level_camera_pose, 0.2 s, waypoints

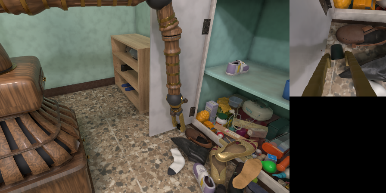R 250 790 969, 23 92 31, 68 7 -73, 46. Camera 923, 0 48 87, 100 0 0
R562697492523592531568507427046

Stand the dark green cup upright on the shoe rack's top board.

R560694490521593531571507430037
